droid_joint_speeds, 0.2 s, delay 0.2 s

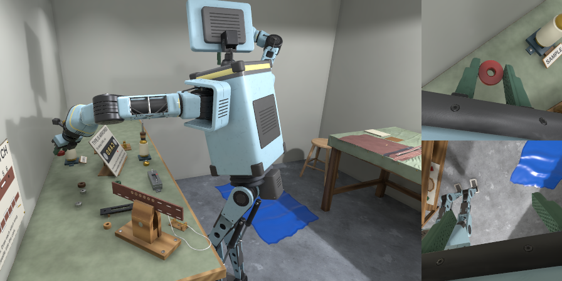R joints 21 131 20 96 135 -105 18, 326 -426 543, 0 0 -100, 0 -100 0, 110. L joints 108 56 -115 73 67 -28 -138, 672 479 156, 70 6 -71, 8 -100 -1, 34. Torso joints 481. Base. Camera -532 1085 625, 50 -80 -33, -84 -54 2

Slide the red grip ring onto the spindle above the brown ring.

[0.00, 0.00, 0.00, 0.00, 0.00, 0.00, 0.00, 0.00, 0.21, 0.10, 0.10, 0.58, -0.27, -0.37, 0.30, 0.80, 0.000, 0.000, 0.000, 0.00]
